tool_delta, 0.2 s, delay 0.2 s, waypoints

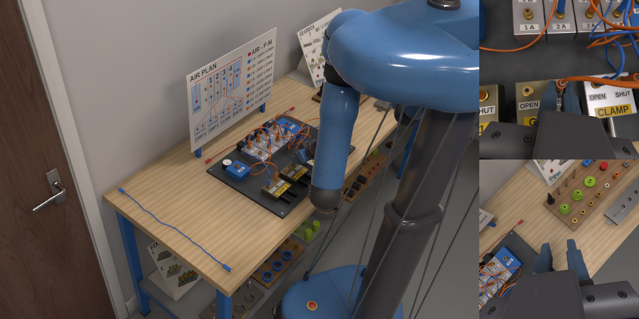R 500 914 1674, -9 82 56, 98 -2 19, 24. L 248 1200 1362, -35 78 51, 82 0 57, 11. Base. Camera 1279, 1 66 75, 100 -2 0

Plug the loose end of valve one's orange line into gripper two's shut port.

R500499499 L495500506501500500489 B500500500
